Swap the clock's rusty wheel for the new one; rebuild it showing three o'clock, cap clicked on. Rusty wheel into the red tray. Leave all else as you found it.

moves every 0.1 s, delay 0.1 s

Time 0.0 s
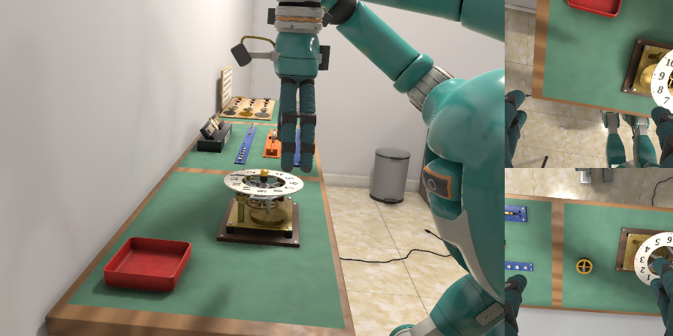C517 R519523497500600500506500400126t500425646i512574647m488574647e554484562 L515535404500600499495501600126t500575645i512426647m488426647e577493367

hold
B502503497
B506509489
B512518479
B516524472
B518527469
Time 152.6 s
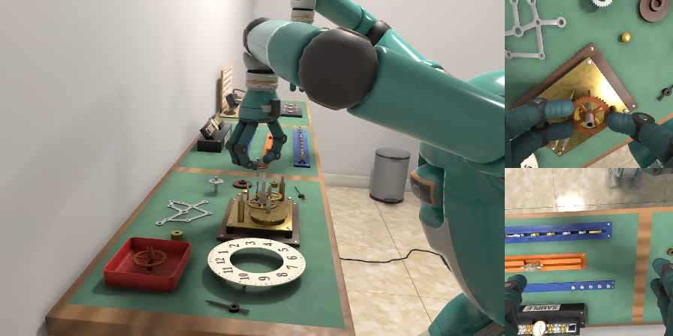C517 R531533558500600500493500400126t500425646i512574647m488574647e589503597 L506562463501600499571500570030t500525630i512479630m488479631e526510392

L500509500500500499500
L500513500
L500516500
L500518500
L500517500
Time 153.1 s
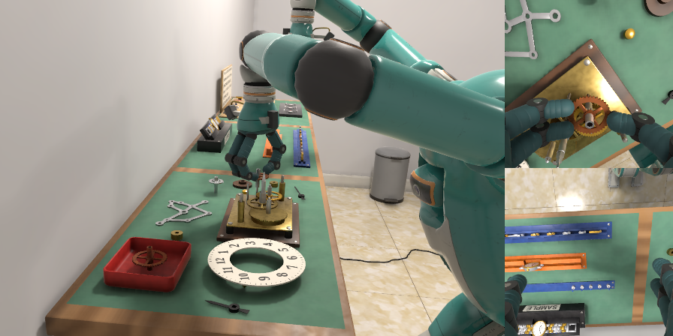C517 R531533558500600500493500400126t500425646i512574647m488574647e589503597 L507568463503600499571498570030t500525630i512479630m488479631e525513392

L500514500
L501509500
hold
L500501500
hold
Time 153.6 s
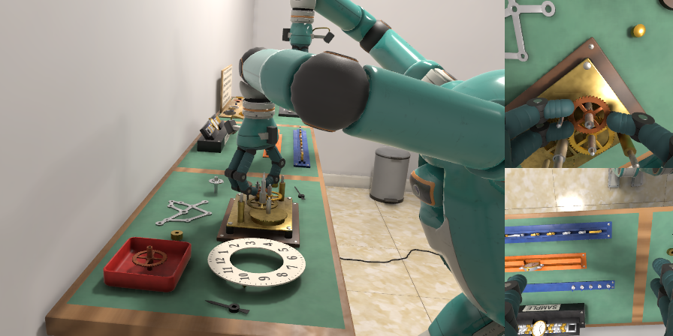C517 R531533558500600500493500400126t500425646i512574647m488574647e589503597 L507574463503600499571498570030t500525630i512479630m488479631e524516392

hold
Lt500498499i500501500m500501499
Lt500501500i500501500m500501500
Lt500502500i500498500m500498500
Lt500503500i500497500m500497500
Lt500504500i500495500m500495500
Lt500505500i500493500m500492500
Lm500494500
Lt500502500
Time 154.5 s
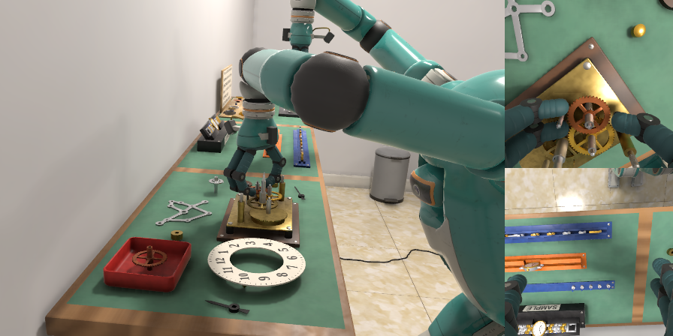C517 R531533558500600500493500400126t500425646i512574647m488574647e589503597 L507574463503600499571498570041t500530630i512473631m488472631e524516392

hold
hold
L500497500
L500490500
L500481500
L500474500
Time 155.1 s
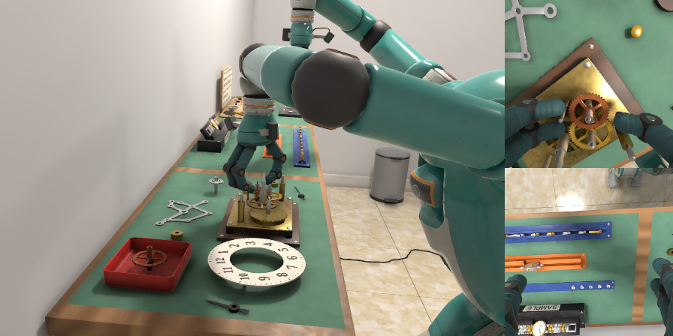C517 R531533558500600500493500400126t500425646i512574647m488574647e589503597 L507571463503600499571498570044t500532630i512470631m488470631e524515392

L495476505500495500500
L487487514500488500500
L478499526500479501500e496496530
L469509536500471501500e495500542
L466514540500468502500
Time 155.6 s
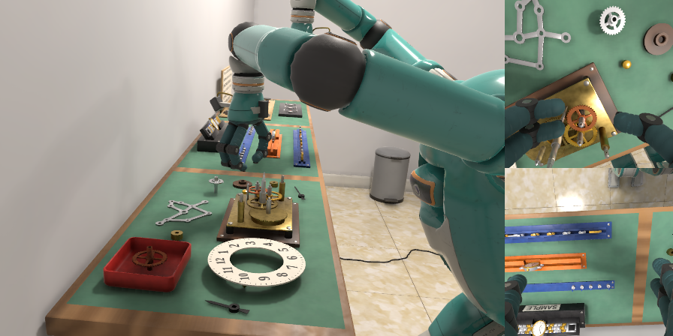C517 R531533558499600500493500400126t500425646i512574647m488574647e589503597 L499564472503600500552499585044t500532630i512470631m488470631e524511399

L468517537499469502500
L474516530500475502500
L483514520500484502500
L491510510500492501500
L496505503
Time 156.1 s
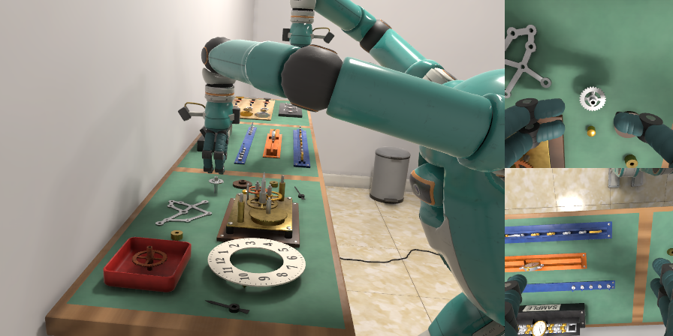C517 R531533558500600500493500400126t500425646i512574647m488574647e589503597 L486572488500600500511500599044t500532630i512470631m488470631e523516422

L499501500500499501500
L500500500
hold
L501505501
L501513501
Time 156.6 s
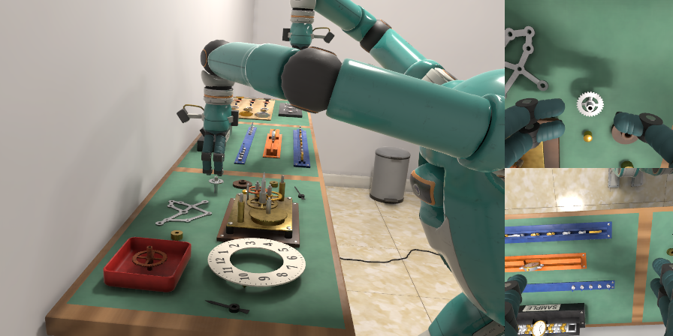C517 R531533558499600500493500400126t500425646i512574647m488574647e589503597 L485573488500600500509500600044t500532630i512470631m488470631e523516424

L501517500
L500515500
L500509500
hold
hold
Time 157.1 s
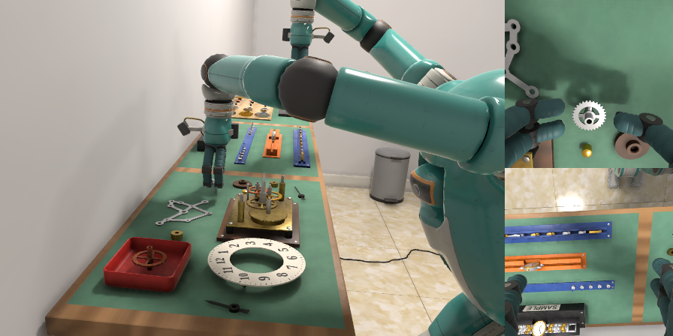C517 R531533558500600500493500400126t500425646i512574647m488574647e589503597 L486579489500600500509500600044t500532630i512470631m488470631e522520424

hold
Lt500497500i500505500m500505500
hold
Lt500495500i500505500m500505500
Lt500495500i500505500m500505500
Li500505500m500505500
Lt500497500i500505500m500505500
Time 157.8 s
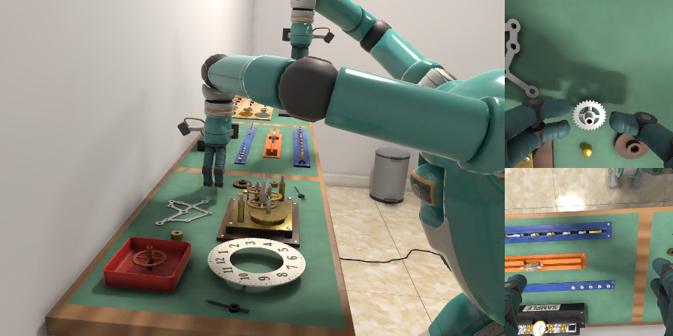C517 R531533558500600500493500400126t500425646i512574647m488574647e589503597 L486579488500600500509500600034t500527630i512476630m488476631e522520423

Lt500497500i500505500m500505500
Lt500497500i500505500m500505500
Lt500496500i500505500m500505500
Lt500496499i500505500m500505500
Lt500501499i500499500m500505500
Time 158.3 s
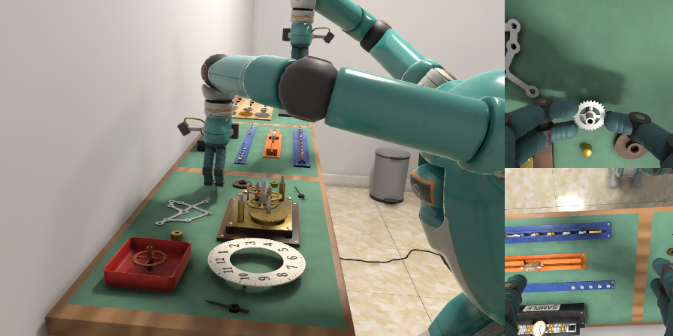C517 R531533558500600500493500400126t500425646i512574647m488574647e589503597 L486579488500600500509500600022t500522630i512483631m488483631e522520423

L500501500m500502500
Lt500497499i500503499m500501499
Lt500495499i500504499
L500499500t500495499i500504499m500501499
L500495500m500502499
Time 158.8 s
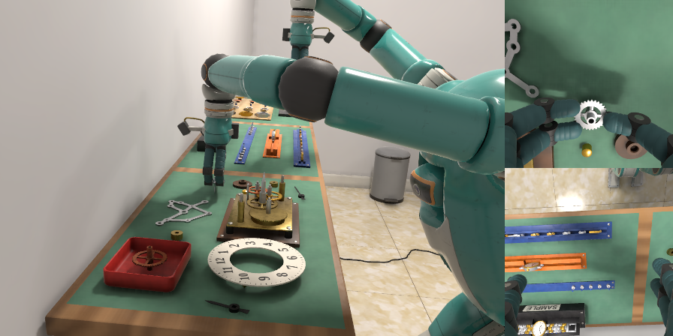C517 R531533558500600500493500400126t500425646i512574647m488574647e589503597 L486579488499600500509500600019t500521629i512484630m488486631e522520423

L501487498
L503478493
L509472483
L517468470500499499500
L523469460500498499500
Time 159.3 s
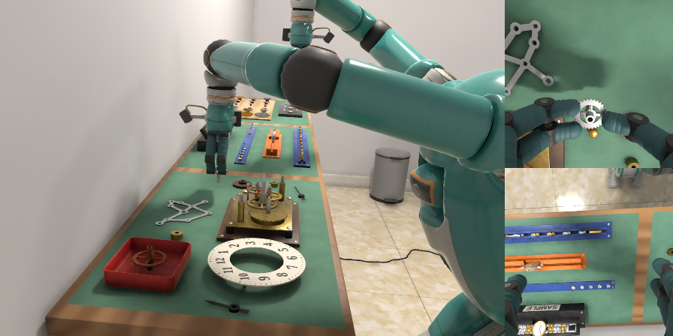C517 R531533558500600500493500400126t500425646i512574647m488574647e589503597 L488571485499600500509500600018t500521630i512484631m488486631e523515419

L526475454
L525482456500499500500
L522491463i500504498e511489460
L515499474499499499500e508495473
L507505488e503501488
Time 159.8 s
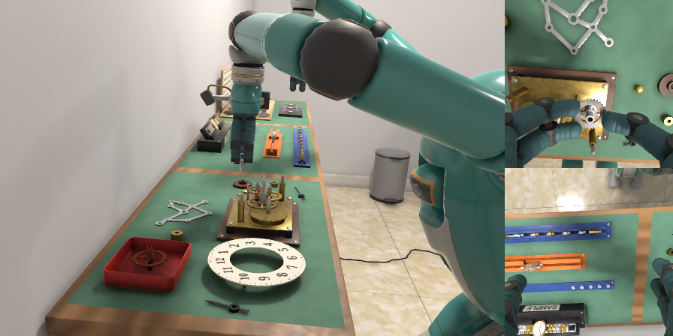C517 R531533558500600500493500400126t500425646i512574647m488574647e589503597 L500559462499600500506500600018t500521630i512484631m488486631e527506392

L501506497
hold
hold
hold
L502502499501500501500
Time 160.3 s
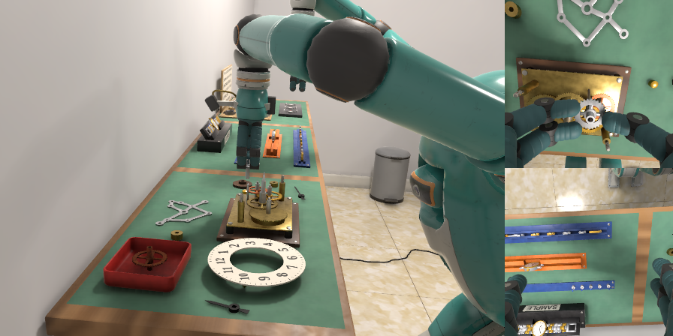C517 R531533558499600500493500400126t500425646i512574647m488574647e589503597 L502561459500600499506501600018t500521630i512484631m488486630e528506389

L503505499501500502500
L502507499501500501500
L500509500
L499513500
L500516500
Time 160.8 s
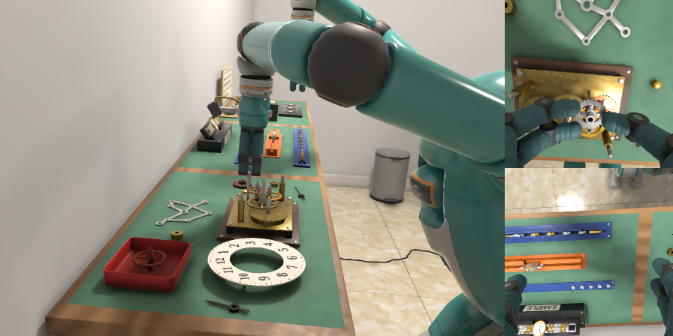C517 R531533558500600500493500400126t500425646i512574647m488574647e589503597 L503564459498600501506499600018t500521630i512484630m488486630e528508388

L500517500
L500518500
L500515500
L501509500
L500504500
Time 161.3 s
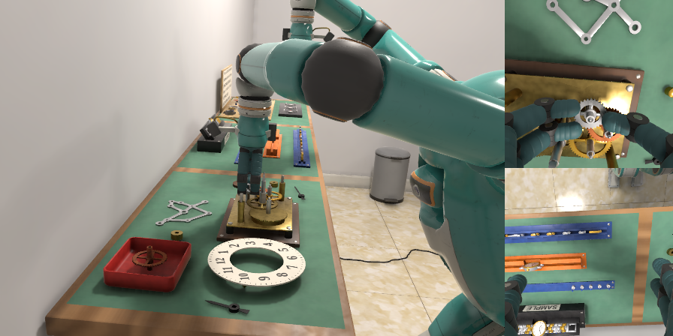C517 R531533558500600500493500400126t500425646i512574647m488574647e589503597 L503573459498600501506499600018t500521630i512484630m488486630e526512387

hold
L500501500
hold
Lt500498499
Lt500499500i500501500m500501500
Lt500501500i500499500m500499500
Lt500502500i500498500m500497500
Lt500504500i500496500m500496500
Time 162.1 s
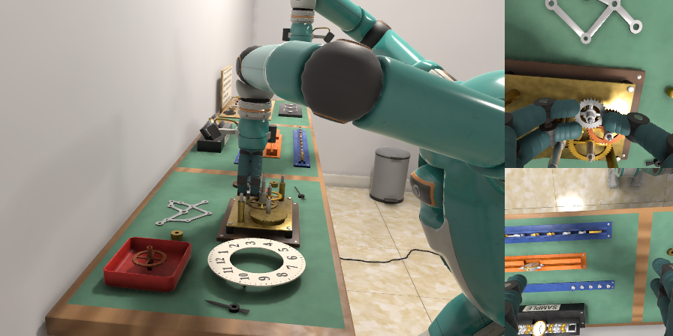C517 R531533558500600500493500400126t500425646i512574647m488574647e589503597 L503573459498600501506499600019t500521630i512484630m488486630e526512387

Lt500505500i500495500m500495500
Lt500505500i500492500m500490500
Lt500503500
Lt500501500i500496500
hold
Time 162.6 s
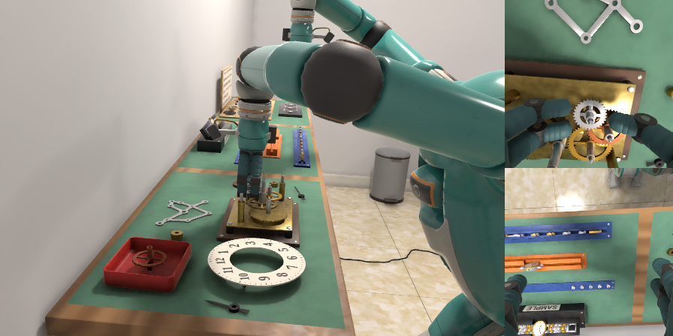C517 R531533558500600500493500400126t500425646i512574647m488574647e589503597 L503574459498600501506499600034t500527630i512475630m488476630e526512387

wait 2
L500499500
L500494500
L500487500
L500478500
L499474500500501500500
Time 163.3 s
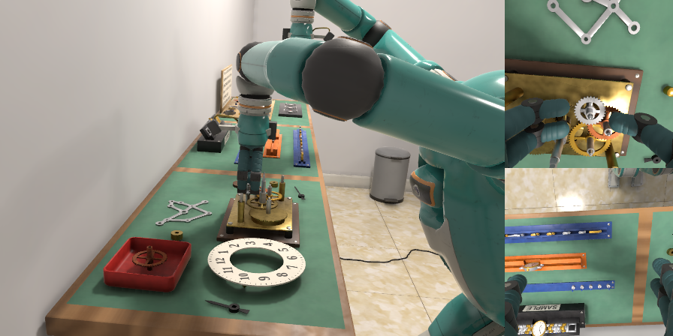C517 R531533558500600500493500400126t500425646i512574647m488574647e589503597 L503571459498600501506499600036t500527630i512475630m488474630e526511387

L493481500500508500500
L487493500500516500500
L479502500500526500500e496504508
L473507500499534500500
L470511500499538500500
